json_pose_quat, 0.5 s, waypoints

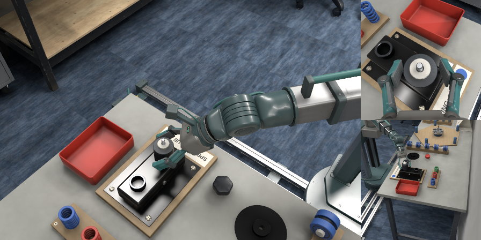R 570 -536 86, 43 -62 -66, -83 -56 0, 68. Camera 902 -216 782, -49 -38 -78, -61 79 0
{"arm": {"position": [0.570, -0.536, 0.086], "rotation": [0.194, 0.805, -0.424, 0.367], "gripper": 0.068}}

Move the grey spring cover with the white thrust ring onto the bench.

{"arm": {"rotation": [0.194, 0.805, -0.424, 0.366], "gripper": 0.034}}
